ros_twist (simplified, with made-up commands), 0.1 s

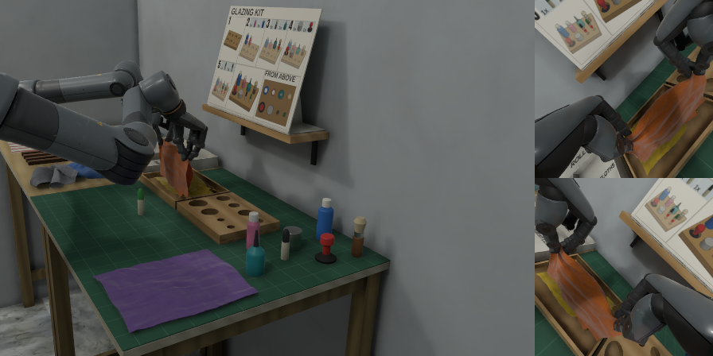R 634 96 146, -1 0 -100, 98 21 0, 0, tips 17 33 123, 24 48 124, 6 44 123, -14 43 56. L 639 273 146, -1 1 -100, -98 21 1, 0, tips 16 -36 124, 24 -52 125, 6 -51 126, -14 -43 56. Base. Camera 49 -1109 531, 55 77 -32, 82 -57 5

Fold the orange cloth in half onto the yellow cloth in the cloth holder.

right_twist: {linear: {x: 0.008, y: 0.049, z: -0.020}, angular: {x: 0.00, y: 0.00, z: 0.00}}
right_gripper: {position: 0.000}
right_thumb: {thumb_x: 0.000, thumb_y: 0.000, thumb_z: 0.000}
right_index: {index_x: 0.000, index_y: 0.000, index_z: 0.000}
right_middle: {middle_x: 0.000, middle_y: 0.000, middle_z: 0.000}
right_ring: {ring_x: 0.000, ring_y: 0.000, ring_z: 0.000}
left_twist: {linear: {x: 0.006, y: 0.048, z: -0.021}, angular: {x: 0.00, y: 0.00, z: 0.00}}
left_gripper: {position: 0.000}
left_thumb: {thumb_x: 0.000, thumb_y: 0.000, thumb_z: 0.000}
left_index: {index_x: 0.000, index_y: 0.000, index_z: 0.000}
left_middle: {middle_x: 0.000, middle_y: 0.000, middle_z: 0.000}
left_ring: {ring_x: 0.000, ring_y: 0.000, ring_z: 0.000}
cmd_vel: {linear: {x: 0.000, y: 0.000}, angular: {z: 0.00}}
